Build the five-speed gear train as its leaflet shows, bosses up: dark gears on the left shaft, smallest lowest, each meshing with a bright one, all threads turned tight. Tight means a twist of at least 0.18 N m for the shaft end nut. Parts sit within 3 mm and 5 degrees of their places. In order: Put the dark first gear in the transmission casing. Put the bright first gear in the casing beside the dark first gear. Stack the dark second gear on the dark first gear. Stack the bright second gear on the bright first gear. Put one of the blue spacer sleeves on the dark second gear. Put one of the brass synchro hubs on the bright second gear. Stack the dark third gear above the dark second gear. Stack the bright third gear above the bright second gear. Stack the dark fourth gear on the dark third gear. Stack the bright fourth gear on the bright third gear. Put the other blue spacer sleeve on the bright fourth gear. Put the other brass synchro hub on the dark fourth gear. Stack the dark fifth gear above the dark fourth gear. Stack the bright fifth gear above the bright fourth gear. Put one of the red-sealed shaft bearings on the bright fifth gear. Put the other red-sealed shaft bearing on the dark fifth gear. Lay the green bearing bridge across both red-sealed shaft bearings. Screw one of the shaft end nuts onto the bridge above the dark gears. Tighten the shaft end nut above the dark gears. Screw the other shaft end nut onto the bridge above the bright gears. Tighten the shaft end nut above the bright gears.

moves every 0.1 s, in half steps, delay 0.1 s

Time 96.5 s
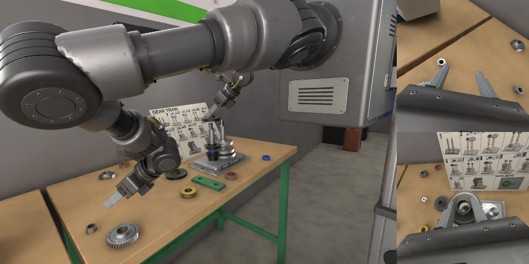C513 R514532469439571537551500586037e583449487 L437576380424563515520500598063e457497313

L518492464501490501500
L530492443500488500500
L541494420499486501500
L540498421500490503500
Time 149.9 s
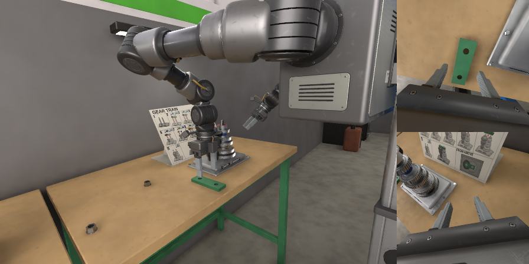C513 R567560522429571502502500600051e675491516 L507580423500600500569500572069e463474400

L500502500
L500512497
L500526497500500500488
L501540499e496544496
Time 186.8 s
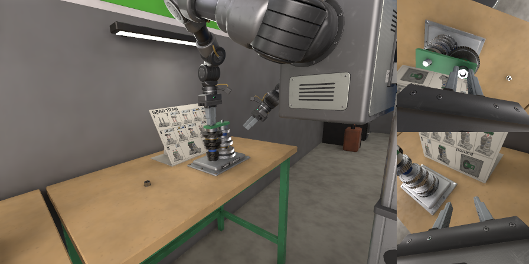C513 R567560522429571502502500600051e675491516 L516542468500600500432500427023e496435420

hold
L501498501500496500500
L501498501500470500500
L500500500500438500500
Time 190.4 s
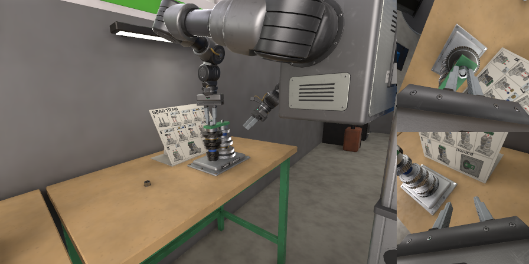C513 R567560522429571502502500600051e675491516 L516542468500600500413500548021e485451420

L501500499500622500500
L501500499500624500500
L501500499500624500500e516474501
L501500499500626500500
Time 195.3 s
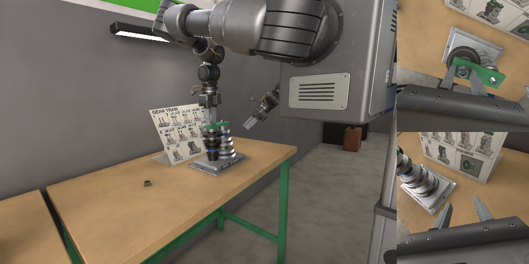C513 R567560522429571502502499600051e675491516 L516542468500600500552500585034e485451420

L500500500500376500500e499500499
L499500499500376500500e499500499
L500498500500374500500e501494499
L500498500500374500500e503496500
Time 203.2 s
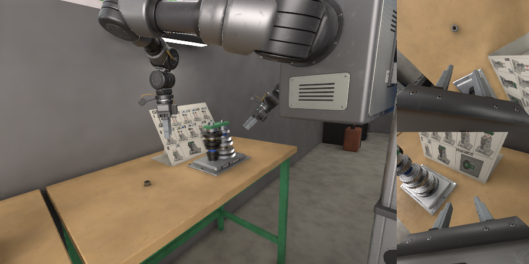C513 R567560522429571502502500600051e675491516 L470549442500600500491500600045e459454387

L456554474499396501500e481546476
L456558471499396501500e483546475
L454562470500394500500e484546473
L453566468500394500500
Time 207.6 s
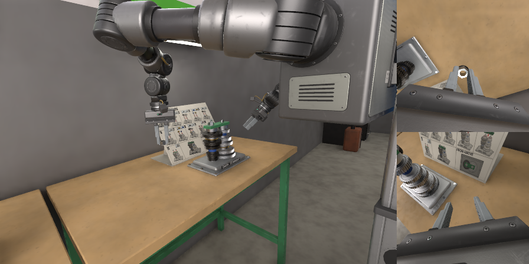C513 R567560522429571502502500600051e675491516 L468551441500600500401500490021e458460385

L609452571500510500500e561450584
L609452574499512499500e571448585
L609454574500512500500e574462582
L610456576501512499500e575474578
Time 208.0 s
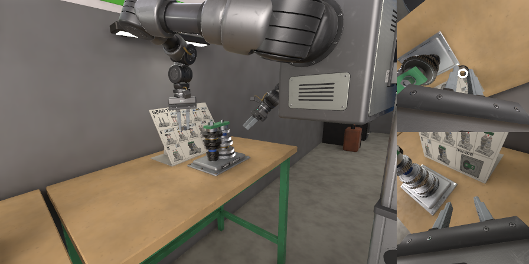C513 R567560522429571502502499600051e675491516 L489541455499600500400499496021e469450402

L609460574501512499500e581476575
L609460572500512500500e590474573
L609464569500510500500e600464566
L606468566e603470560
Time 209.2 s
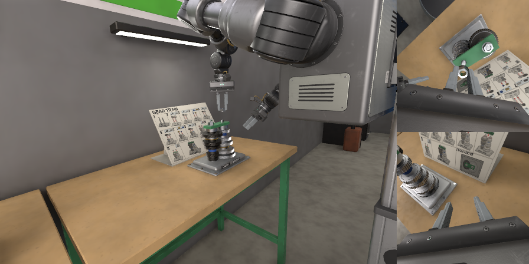C513 R567560522429571502502500600051e675491516 L531529482500600500400500508021e505441428

L497530500
L496542499
L497544500
L499536499
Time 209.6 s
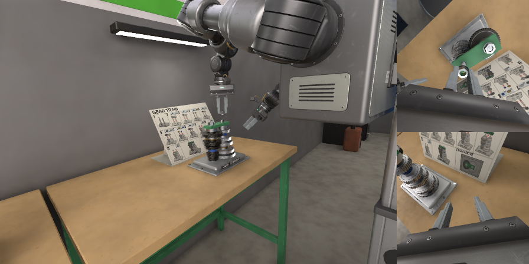C513 R567560522429571502502500600051e675491516 L530534482500600500400500508021e504444429

L501526499
L500518500
L500514500
L500510500
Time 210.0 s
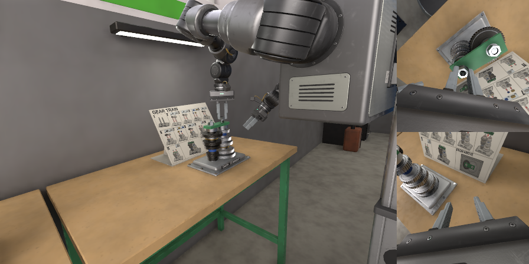C513 R567560522429571502502500600051e675491516 L530539482500600500400500508021e503449430

hold
hold
L501500499500530500500
L501502499500566500500
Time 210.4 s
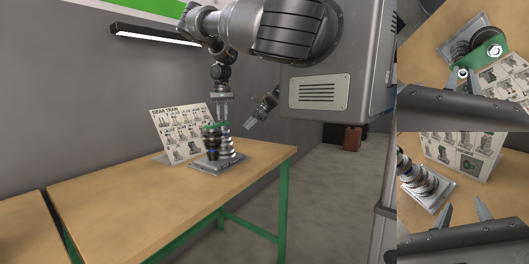C513 R567560522429571502502500600051e675491516 L530540482500600500400500508021e503449431

L501502499500598500500e514474497
L501502499500614500500
L501502499500622500500
L501502499500624500500e520470497
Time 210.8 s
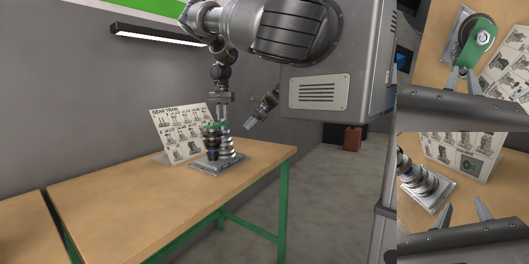C513 R567560522429571502502499600051e675491516 L530540482500600500421500561021e506445430

L501502499500626500500
L501502499500624500500e513484498
L501502499500626500500e500500500
L501502499500626500500e494506500
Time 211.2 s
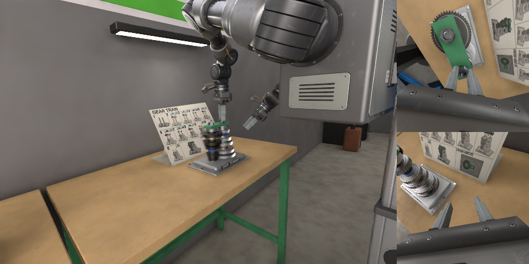C513 R567560522429571502502500600051e675491516 L530541482500600500493500600021e509440430

L501502499500626500500e499504501
L501502499500626500500e500500500
L500502497500624500500e500500500
L500502497500624500500e500500500
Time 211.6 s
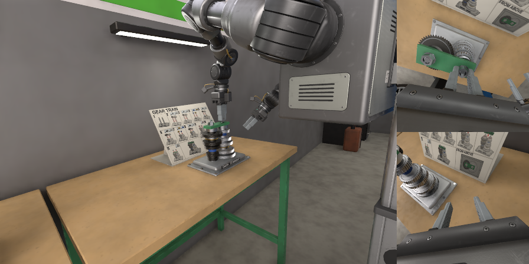C513 R567560522429571502502500600051e675491516 L530541482500600500571500571021e509441430

L500502497500626500500e500500500
L500502497500626500500e497504500
L500502497500626500500e497504500
L500502497500626500500e499502501
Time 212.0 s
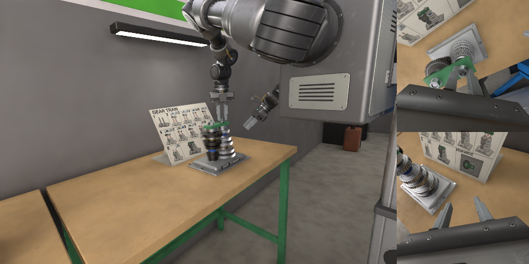C513 R567560522429571502502500600051e675491516 L530541482500600500600500494021e509441430

L500502497500626500500e499502501
L500502497500626500500e497504500
L500502497500626500500e500502500
L500502497500626500500e500500500
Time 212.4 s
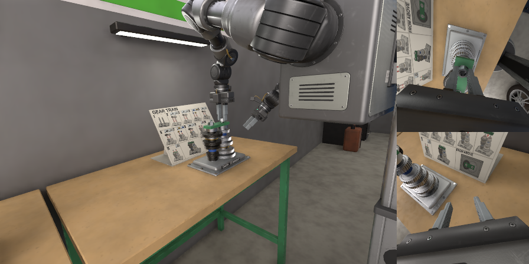C513 R567560522429571502502500600051e675491516 L530541482500600500561500421021e509441430

L500502497500626500500e499502501
L500502497500624500500e501500501
L500502497500610500500
L500502497500588500500
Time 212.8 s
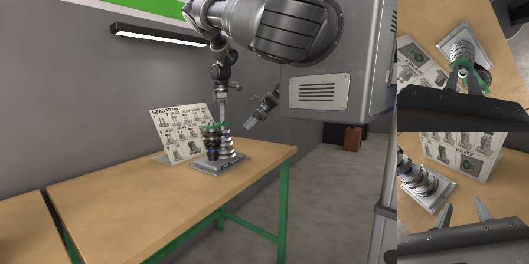C513 R567560522429571502502500600051e675491516 L530541482500600500481500402021e509441430

L500502497500554500500
hold
hold
L500500497500500500500
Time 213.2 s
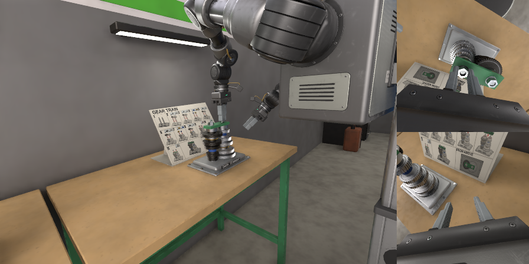C513 R567560522429571502502500600051e675491516 L530541482500600500442500418021e511439430

hold
L500500500
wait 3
L499500499500500500513
hold
hold
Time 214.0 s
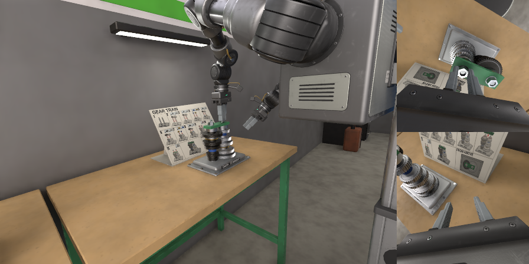C513 R567560522429571502502500600051e675491516 L530541482500600500442500418021e511439430

hold
L500500500500488500500
L501500499500458500500
L501500499500426500500
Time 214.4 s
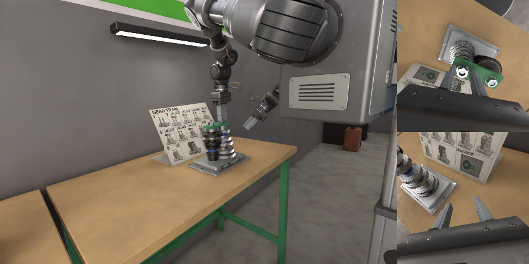C513 R567560522429571502502500600051e675491516 L530541482500600500444500417034e511439430

L500500500500400500500
L497500500500384500500
L499502499500376500500
L500500500500374500500
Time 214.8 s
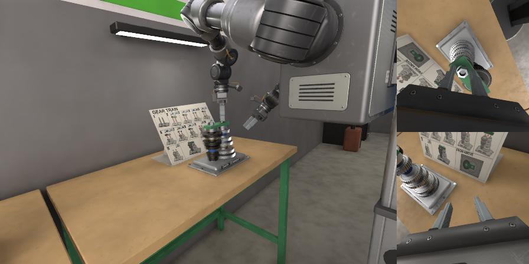C513 R567560522429571502502500600051e675491516 L530541482500600500502500400034e507443430

L500500500500376500500
L500500500500376500500
L501500499499376501500
L501500499500376500500
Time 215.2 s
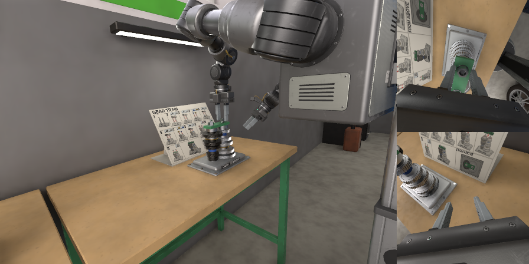C513 R567560522429571502502500600051e675491516 L530541482500600500577500436034e503449430

L500500500500376500500e494510500
L499500499500376500500e500500500
L500500500499376501500e507494501
L500500500500374500500e504496501
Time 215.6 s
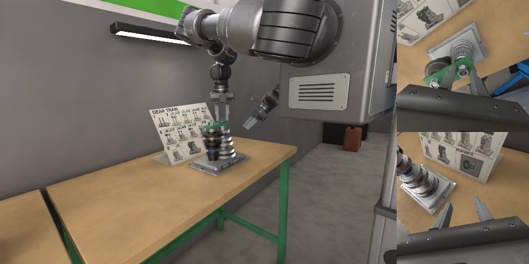C513 R567560522429571502502500600051e675491516 L530541482500600500599500515034e502452431

L500500500500374500500
L499500499500374500500e499498499
L499500499500374500500
L500498500500376500500e503496500
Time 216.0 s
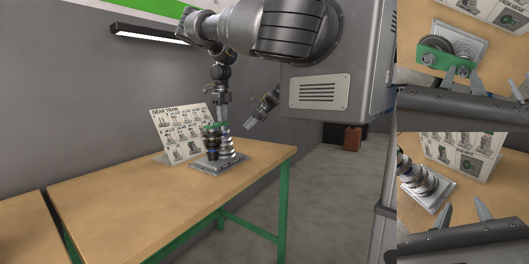C513 R567560522429571502502500600051e675491516 L530541482500600500554500584034e502452431

L501500499500374500500e504496501
L501500499500376500500e503494500
L500500500500376500500e500498500
L499500499500374500500e499506501
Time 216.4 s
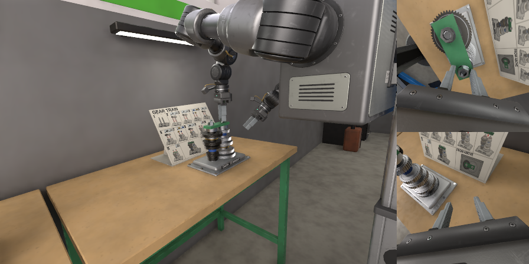C513 R567560522429571502502500600051e675491516 L530541482500600500473500596034e502452431

L499500499500374500500e500500500
L500500500500380500500e500502500
L500498500500396500500e503494500
L500500500500420500466
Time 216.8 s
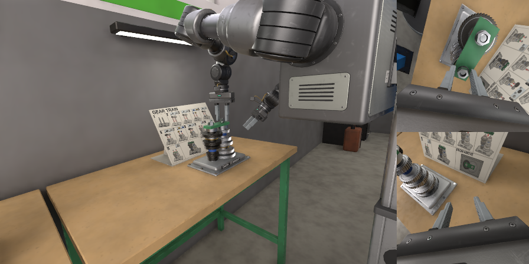C513 R567560522429571502502500600051e675491516 L530541482500600500410500544034e502452431

L500500500500456500500
hold
hold
hold
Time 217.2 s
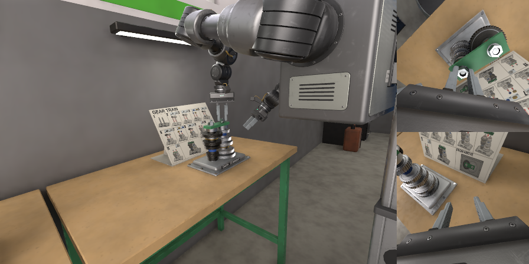C513 R567560522429571502502500600051e675491516 L530541482500600500400500509022e502452431

hold
L501500499500512500500
L501500499500542500500
L501500499500576500500e508478497
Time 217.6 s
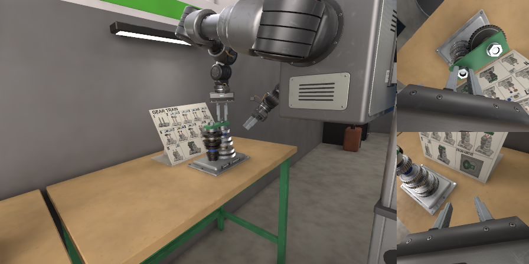C513 R567560522429571502502500600051e675491516 L530541482500600500401500514021e502452431

L501500499500604500500
L501500499500620500500
L501500499500628500500e518468495
L501500499500630500500
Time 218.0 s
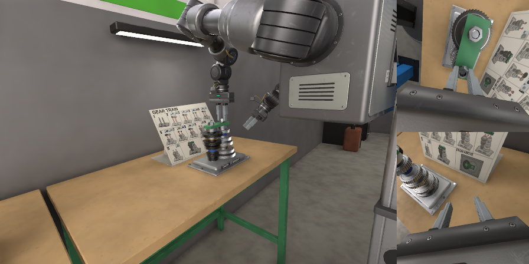C513 R567560522429571502502500600051e675491516 L530541482500600500434500575021e504448430

L501500499500630500500
L501500499500628500500
L501500499500630500500e514482500
L503500497500630500500e507494501
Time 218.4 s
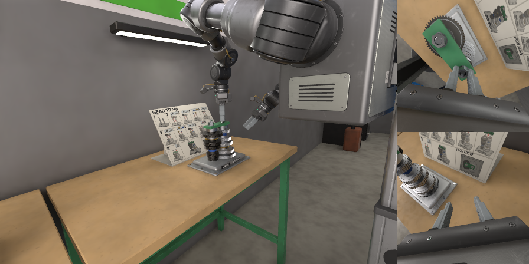C513 R567560522429571502502500600051e675491516 L530541482500600500516500599021e508442430

L503500497500630500500e501500501
L503500497500630500500e503498500
L501500496500630500500e501500501
L501500496500628500500e499502501
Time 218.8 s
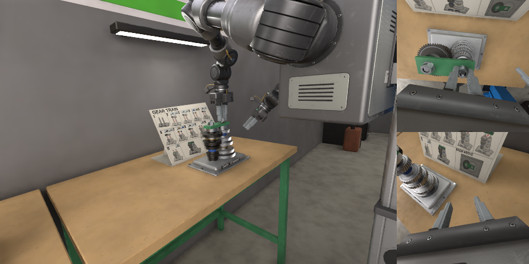C513 R567560522429571502502500600051e675491516 L530541482500600500586500550021e509441430

L501500496500628500500e500500500
L501500496500630500500e501500501
L501500496500630500500e500502500
L500500497500630500500e500500500
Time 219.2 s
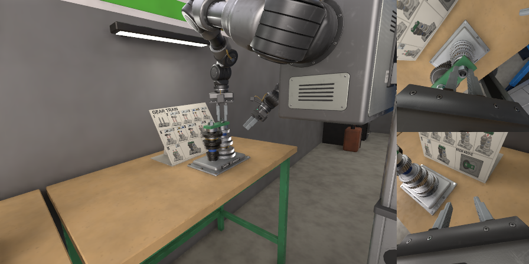C513 R567560522429571502502500600051e675491516 L530541483500600500594500466021e509441430

L500500497500628500500e499504501
L500500497500628500500e497504500
L500500497500628500500e494506500
L500500497500628500500e499500499
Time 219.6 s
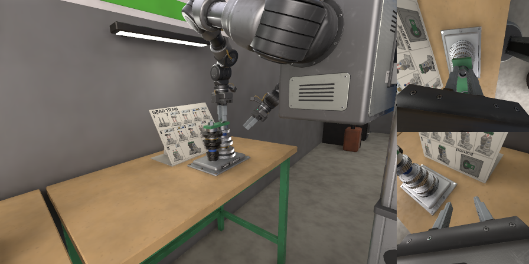C513 R567560522429571502502500600051e675491516 L530541482500600500534500406021e509441430

L500500497500630500500e500498500
L500500497500624500500
L499500499500608500500
L499500499500582500500
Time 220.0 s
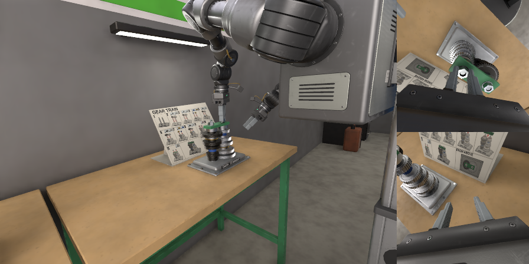C513 R567560522429571502502500600051e675491516 L530541482500600500452500412021e509441430

L499500499500544500500
L499500499500516500500
hold
hold
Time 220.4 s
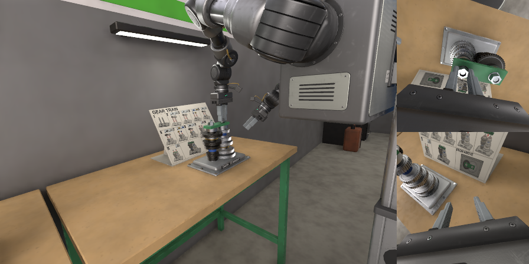C513 R567560522429571502502500600051e675491516 L530541482500600500429500429021e512438430

L499500499500500500513
hold
hold
hold
L500498500500498500500
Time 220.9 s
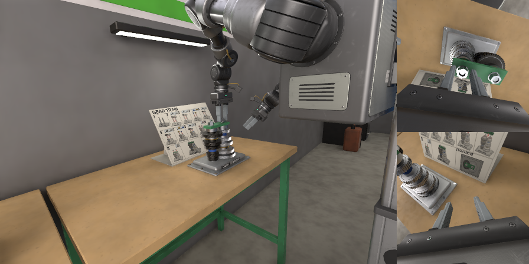C513 R567560522429571502502500600051e675491516 L530541482500600500429500430034e511438430

L500498500500474500500
L500498500500442500500
L501500499500410500500
L500502500500390500500
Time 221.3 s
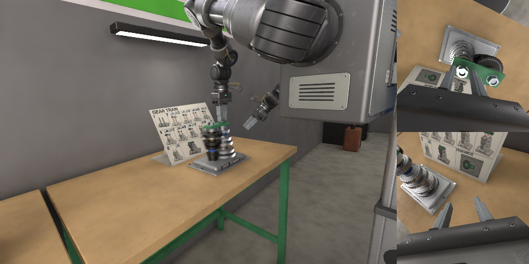C513 R567560522429571502502500600051e675491516 L530541482500600500442500418034e510439430

L500500500501378501500
L500500500500376500500
L500500500500376500500
L500500500500376500500
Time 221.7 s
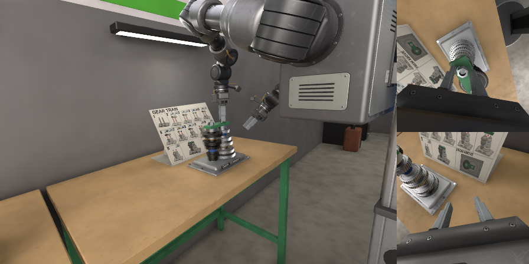C513 R567560522429571502502500600051e675491516 L530541482500600500517500401034e506445430

L500500497500374500500
L500500500500376500500
L500500500500374500500e492522503
L500500500500374500500e500508503
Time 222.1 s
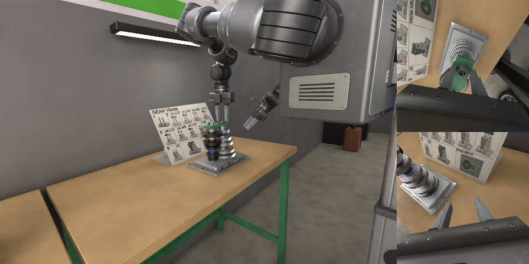C513 R567560522429571502502500600051e675491516 L530541482500600500585500447034e502451431

L501500499500374500500e500500500
L501500499500376500500e500500500
L499500499500376500500e501500501
L499500499500376500500e497504500
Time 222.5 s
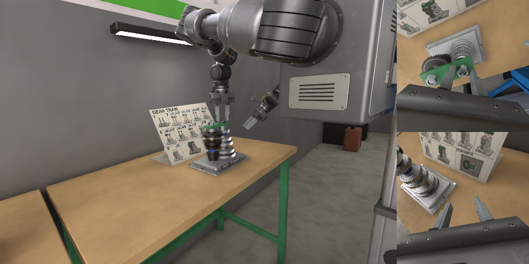C513 R567560522429571502502500600051e675491516 L530541482500600500596500529034e502452431

L499500499500374500500e501500501
L500500500500374500500e501500501
L500498500500374500500e503502503
L500498500500374500500e504496501
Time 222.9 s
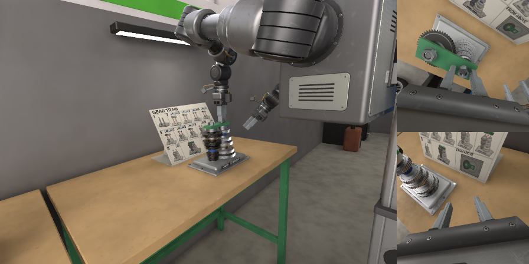C513 R567560522429571502502500600051e675491516 L530541482500600500541500591034e502452431

L500500500500376500500
L500500500500376500500e503496500
L500500500500376500500e500500500
L501500499500378500500e503496500
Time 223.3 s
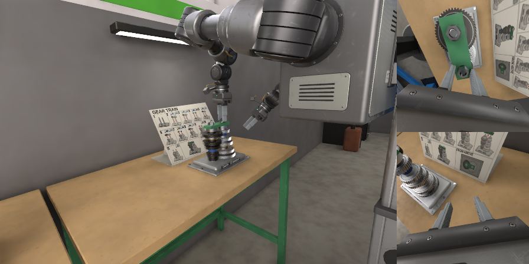C513 R567560522429571502502500600051e675491516 L530541482500600500458500591034e502452431

L501500499500388500500
L499500499500404500466e501496499
L499500499500438500500
L499500499500472500500
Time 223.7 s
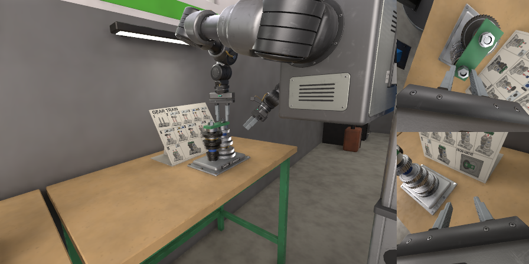C513 R567560522429571502502500600051e675491516 L530541482500600500407499537034e502452431

hold
hold
hold
L500498500500504500500
L500500500500526500500
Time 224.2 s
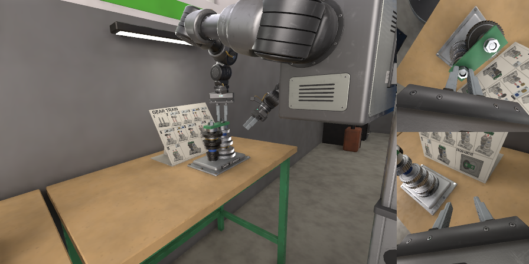C513 R567560522429571502502500600051e675491516 L530541482499600500403499525021e502452431

L500500500500556500500
L500500500500590500500e511474497
L501500499499612499500
L501500499500622500500
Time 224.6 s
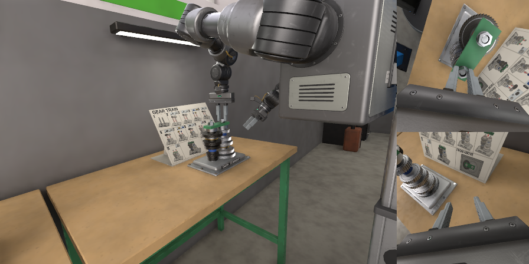C513 R567560522429571502502500600051e675491516 L530541482500600500417500556021e503450431

L503500500500624500500
L501500499500624500500e521470498
L501500499500626500500
L503500497500626500500e517480500
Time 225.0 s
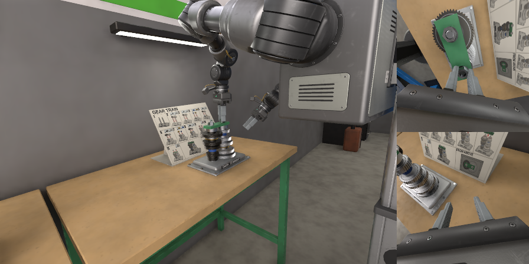C513 R567560522429571502502500600051e675491516 L530541482500600500486500599021e506444430

L503500497500626500500e508492500
L503500497500626500500e504498501
L503500497500626500500e501502501
L501500496499626501500e499502501
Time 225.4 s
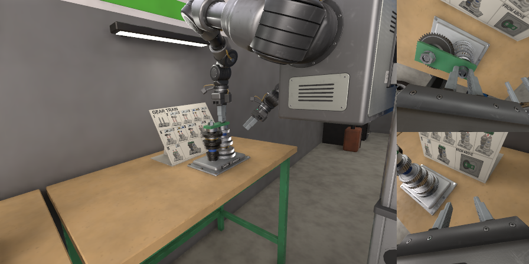C513 R567560522429571502502500600051e675491516 L530541483500600500565500576021e509441430

L501500496499626501500e500500500
L501500496500624500500e500500500
L501500496500624500500e500502500
L501500496500626500500e500500500
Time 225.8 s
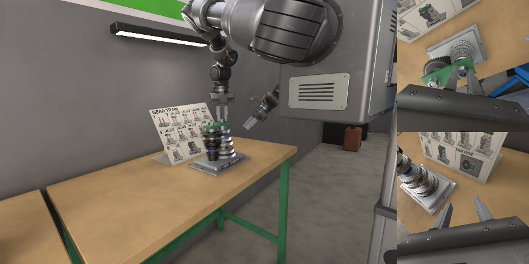C513 R567560522429571502502500600051e675491516 L530542483500600500600500501021e509441430

L500500494500626500500e500500500
L499500496500624500500e497502500
L499500496500624500500e500498500
L499500496500626500500e501498501
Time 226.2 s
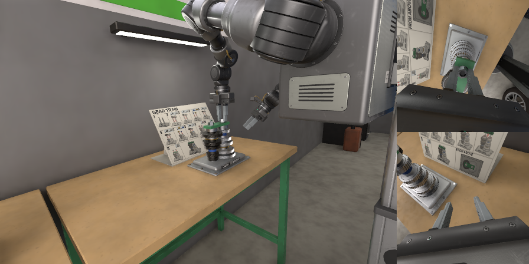C513 R567560522429571502502500600051e675491516 L530542483500600500567500426021e509441430

L499500496500626500500e500500500
L499500496500624500500e503498500
L497500497501624501500
L499500499501614501500
